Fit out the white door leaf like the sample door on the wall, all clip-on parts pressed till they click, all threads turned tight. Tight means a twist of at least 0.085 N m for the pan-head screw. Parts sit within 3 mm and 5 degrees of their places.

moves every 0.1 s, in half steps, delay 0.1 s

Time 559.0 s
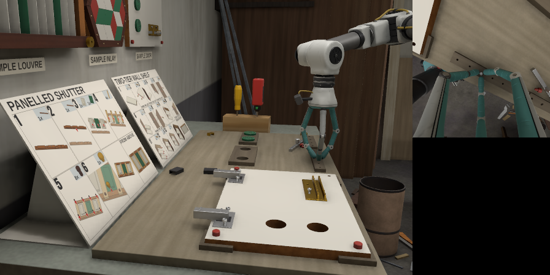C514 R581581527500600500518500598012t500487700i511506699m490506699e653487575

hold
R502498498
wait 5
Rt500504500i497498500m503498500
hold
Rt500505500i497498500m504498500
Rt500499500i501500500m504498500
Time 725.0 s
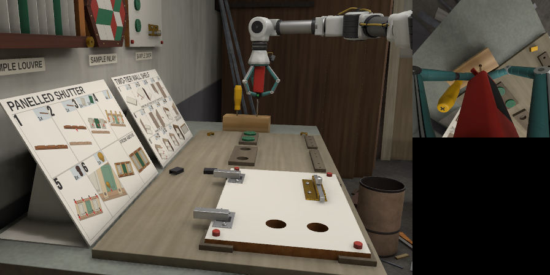C514 R551558647500600501518501402025t500481666i518510666m485509666e634484610

hold
R500500498
hold
Ri471488479
hold
R503492496
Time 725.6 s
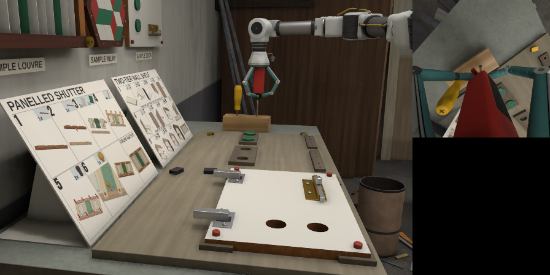C514 R551559647500600500518500402025t500481666i518510666m485509666e634484610

Ri470487478
hold
R503494496
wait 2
R503512496
R502528498
R504542499
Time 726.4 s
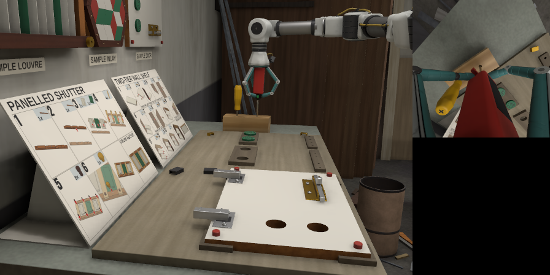C514 R551560647500600500518500402025t500481666i518510666m485508666e634484610

R504546499
R504544499
R502536498e484518498
R502524498
hold
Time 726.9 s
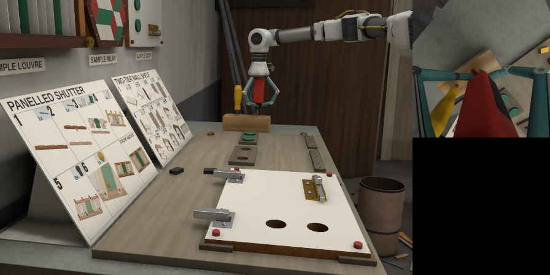C514 R551569648500600500518500402025t500481666i518510666m485509666e633485610

hold
hold
R502494498500500500500
hold
hold
R503494496
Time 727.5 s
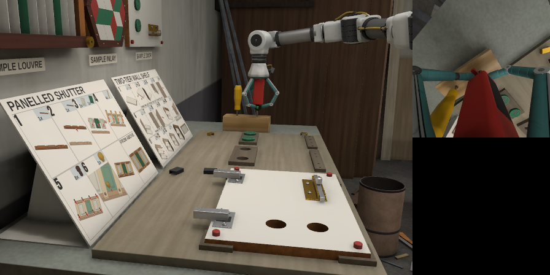C514 R551570648500600499518499402025t500482666i518511666m485509666e633486610

R503496496t500517491i474489483m518486487
Rt500507496i488495494m508494495
Rt500499500i500500501m500500501
Rt500499500m499500500
Rt500499500i501501500m499500500
Rt500499499i501501499m499500499
Rt500496499i503502499m496502499
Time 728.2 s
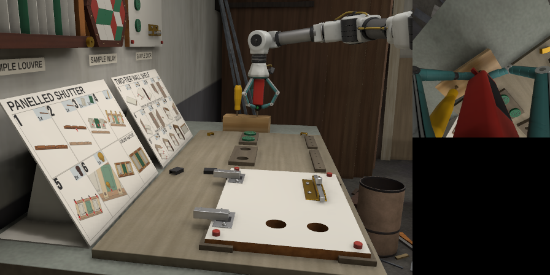C514 R551570648500600499518499402029t500479667i520511668m484510668e633486610

Rt500489505i508506507m488506503
Rt500481523i513508523m483509517
Rt500490523i511506524m481511526
Rt500498514i504502514m492504519
Rt500500505m501500507
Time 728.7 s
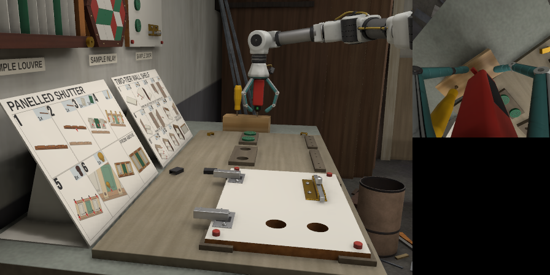C514 R551570648500600499518499402067t500461687i535520688m464520685e633486610

Rt500498502m505497500
hold
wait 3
R503494496
R503490496
R503484496
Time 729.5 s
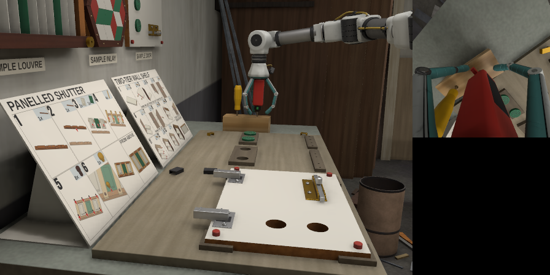C514 R551570648500600500518500402066t500461692i534520692m466520692e633486610

R503476496
R502462498
R502444498
R502420498
R503400496
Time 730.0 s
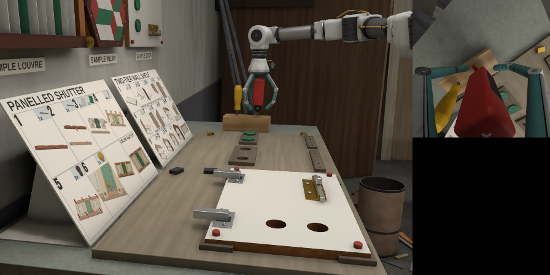C514 R551564648500600500518500402066t500461692i534520692m466520692e634485610

R503386496
R503382496e478494495
R503390496e475498494
R503400496e469498494
R503420496e469496494
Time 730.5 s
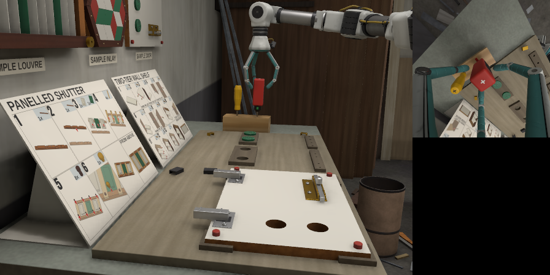C514 R551544648500600500518500402066t500461692i534520692m466520692e633482610

R502438498e469498494
R502460498
hold
hold
hold
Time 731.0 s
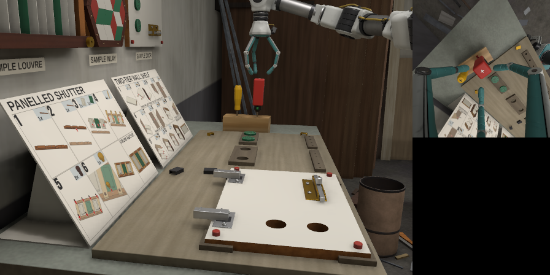C514 R551530648500600499518499402066t500461692i534520692m466520692e629481609

hold
hold
hold
R504500499
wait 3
R496498473t500501496i499499496m502499496
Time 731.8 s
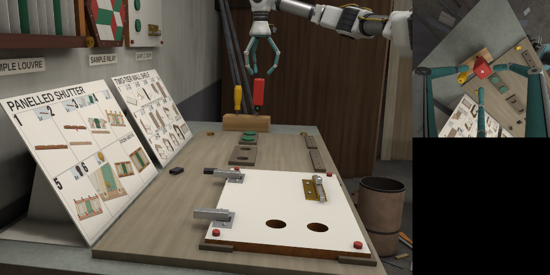C514 R551530648500600499518499402066t500461692i534520692m466520692e629481609

R487498448t500505487i496498487m504498487
R477496416t500505487i496498487m504498487
R470498395502502500500t500504487i497498487m503498487
R466504380t500504487i497498487m503498487
R466516378500502500500t500503499i496498499m504498499
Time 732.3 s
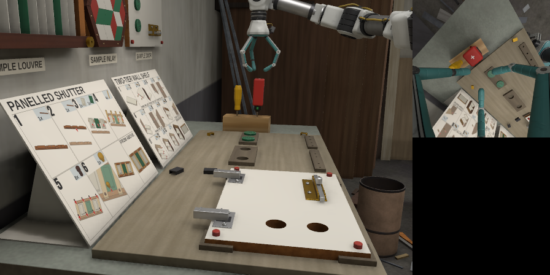C514 R547530634500600501517501401052t500467675i528516675m472516675e631481610

R469542387498502500500t500511496i488493495m512493495
R475568404t500502498i498499498m502499498
R481596431498502500500t500506493i493496493m507496493e496512499
R490612454t500502498i500500498m500500498e496516501
R496622473498504502500t500498499i504502499m496502499
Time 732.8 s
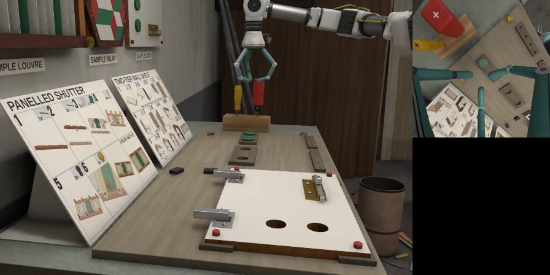C514 R540543613501600501516501401033t500476667i519511667m481511667e629482609

R498624484t500493501i507504501m493504501
R501626490
R503622492500502500500i503502500
R503612494500502500500m499501500
R503598496
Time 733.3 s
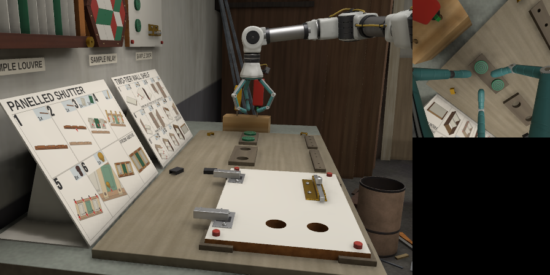C514 R540571610501600500514500401046t500470668i526515667m475515668e629484609

R504576499
R504554499
R502528498
R502510498
hold
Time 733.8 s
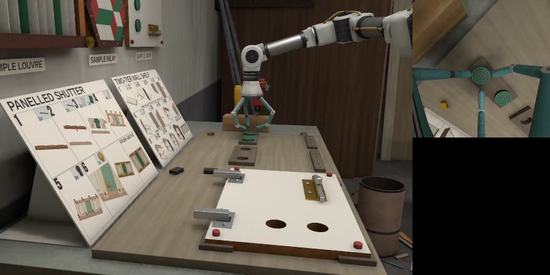C514 R540585610501600500513500401047t500470668i526515667m474515668e626485609

hold
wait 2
R502502498
R502506498
R504510499
R504510499
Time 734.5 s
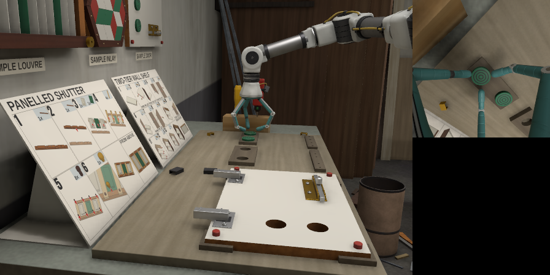C514 R540586610500600500513500401047t500470668i526515667m474515668e626485609

R504510499
R502510498
R502512498
R502510498
R502506498
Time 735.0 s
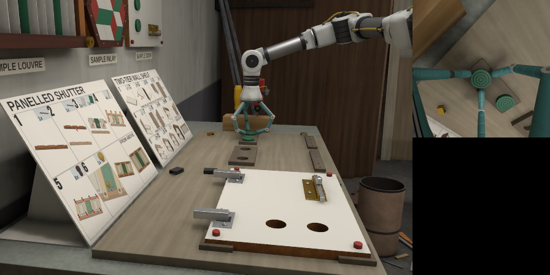C514 R540589610500600500513500401047t500470668i526515667m474515668e625486609

hold
hold
Rt500505500i496498500m504498500
R503500496
Rt500505500i496498500m504497500
Rt500501499i498499499m502498498
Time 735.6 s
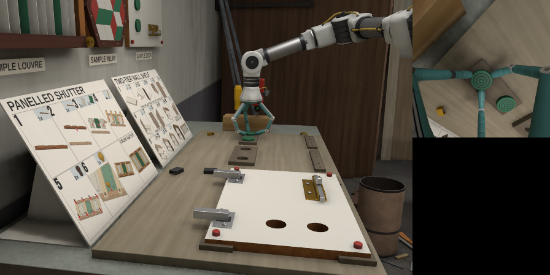C514 R540590611500600500513500401043t500472668i525514667m476514668e625486609

Rt500503498i496498498m504497497
hold
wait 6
R502490498
R502480498
R502466498e508504501
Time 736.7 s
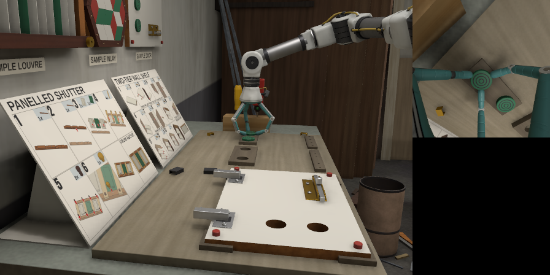C514 R540590610500600500513500401042t500473667i524514667m477513667e624486609

R503454496
R502434488500498500500
R501416476500496500500
R501410446500492500500
R499418415500490500500
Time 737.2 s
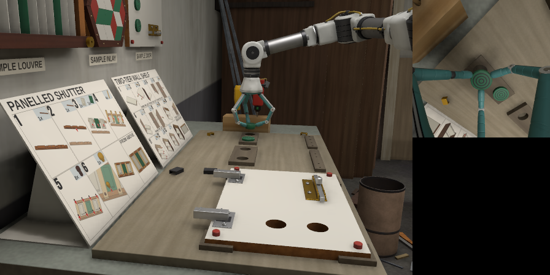C514 R540581609500600500514500401042t500473667i524514667m476513667e627485609

R497442387500490500500
R495468372500490500500
R494486364500492500500i497497498m504499499
R495496362500490498500
R495498360498490498500
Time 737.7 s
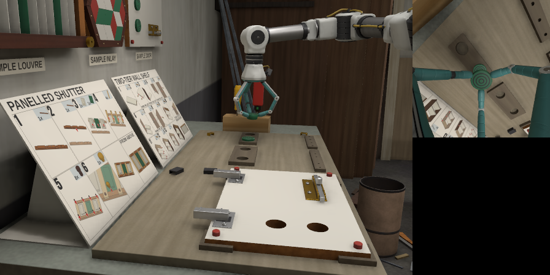C514 R538568586500600501521501402042t500473667i524514667m477514667e625485609

R495498360498490500500
R497498360498490500500
R497496360498490500500
R497498360500490500500m503497499
R495498360500490500500e420528465
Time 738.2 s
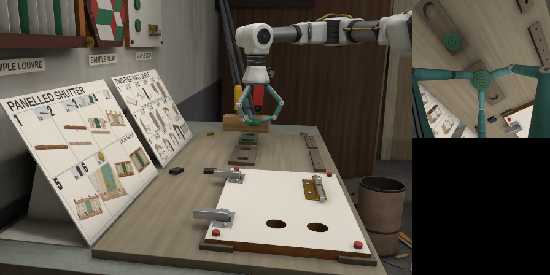C514 R537568557500600500528500404042t500473667i524513667m477514667e612490605

R497498362500490500500e417526456
R497496362498490500500e416522450
R497498362498490500500e413524442
R497498362500490500500
R497496362500490502500
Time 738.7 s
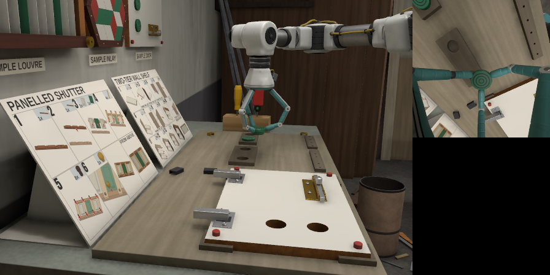C514 R536568530501600500535500406042t500473667i524513667m477514667e593496594

R497496360500492502500
R495496360498492502500
R495498362500490500500
R497498362500490500500
R497498362500490500500
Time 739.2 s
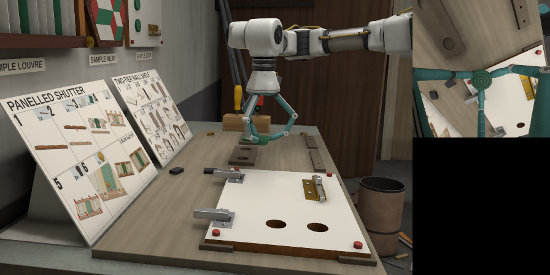C514 R534568497500600500542500409042t500473667i524513667m477514667e574501576

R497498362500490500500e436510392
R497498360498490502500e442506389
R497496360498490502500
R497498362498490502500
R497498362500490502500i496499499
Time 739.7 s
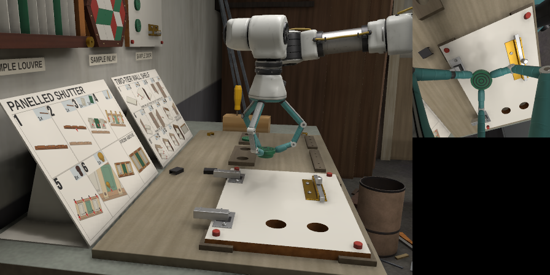C514 R532568467500600500549500413042t500473667i524513667m477514667e559504551

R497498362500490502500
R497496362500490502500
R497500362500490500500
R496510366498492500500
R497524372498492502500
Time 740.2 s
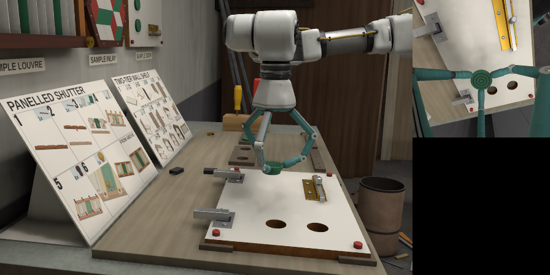C514 R531568441500600500554500416042t500473667i524514667m476514667e552504523

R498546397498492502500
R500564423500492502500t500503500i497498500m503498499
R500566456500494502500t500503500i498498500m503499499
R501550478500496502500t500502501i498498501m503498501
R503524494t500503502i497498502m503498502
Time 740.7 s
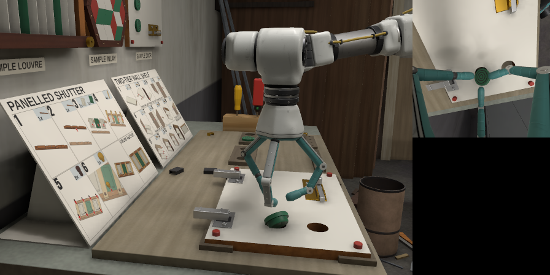C514 R530579417501600501560500420032t500477666i519511666m481511666e553508503

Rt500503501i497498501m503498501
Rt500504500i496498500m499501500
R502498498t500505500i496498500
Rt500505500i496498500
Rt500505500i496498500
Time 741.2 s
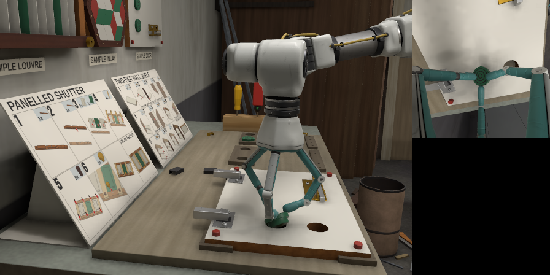C514 R530582416500600500560500420024t500482667i515509667m482510667e554509502

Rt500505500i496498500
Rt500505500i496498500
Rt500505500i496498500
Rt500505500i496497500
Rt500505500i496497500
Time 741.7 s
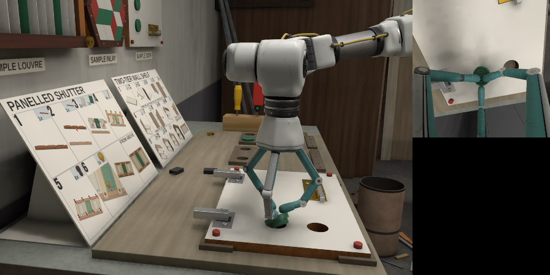C514 R530582416500600500560500420014t500491667i509505667m482511667e554509502

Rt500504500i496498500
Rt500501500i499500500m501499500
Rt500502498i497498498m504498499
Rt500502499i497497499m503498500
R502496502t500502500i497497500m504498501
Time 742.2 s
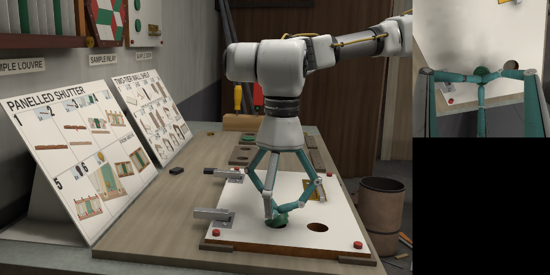C514 R530582416500600500560500420008t500495668i505504668m482510667e554509502

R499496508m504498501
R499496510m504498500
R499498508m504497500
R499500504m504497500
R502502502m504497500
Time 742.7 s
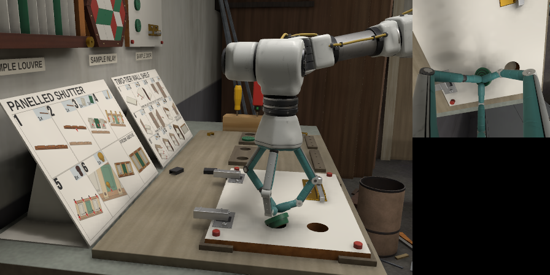C514 R530582417500600500560500420003t500495669i505504669m489507668e554509503

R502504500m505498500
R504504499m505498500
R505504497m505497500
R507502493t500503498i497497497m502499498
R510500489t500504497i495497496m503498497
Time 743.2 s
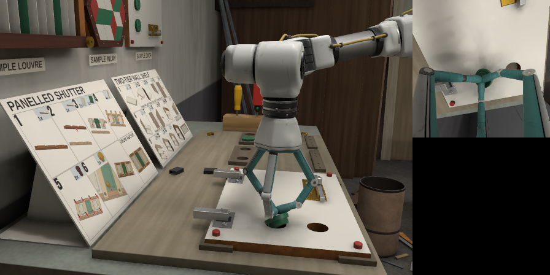C514 R529583418500600500560500420000t500495669i505503669m494503669e554510503

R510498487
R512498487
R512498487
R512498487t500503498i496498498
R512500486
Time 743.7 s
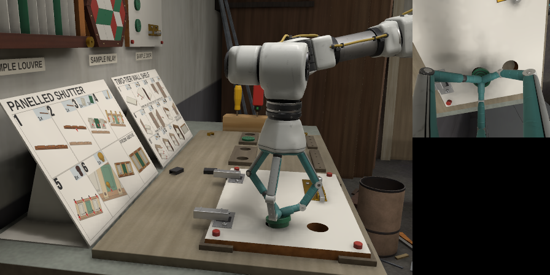C514 R531583415500600500560500420000t500496668i504503668m494503667e554510501

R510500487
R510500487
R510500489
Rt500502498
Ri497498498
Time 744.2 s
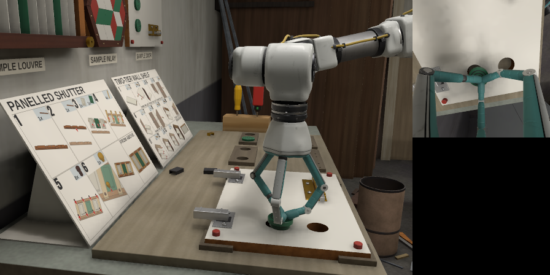C514 R533583413500600500560500420000t500496668i504504668m494503667e554510499

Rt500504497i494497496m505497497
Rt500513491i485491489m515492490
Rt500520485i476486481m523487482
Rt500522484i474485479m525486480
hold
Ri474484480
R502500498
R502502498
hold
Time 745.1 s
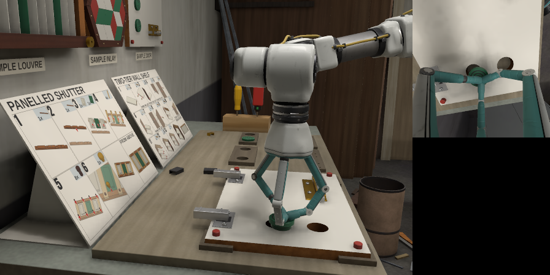C514 R533584412500600500560500420000t500497666i503503666m495503666e554510499

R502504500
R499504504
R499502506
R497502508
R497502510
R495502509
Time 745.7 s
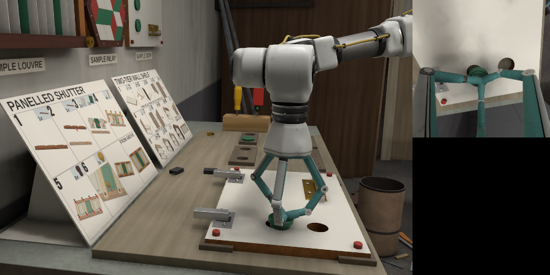C514 R533584413500600500560500420000t500498666i503503666m495503666e554511499

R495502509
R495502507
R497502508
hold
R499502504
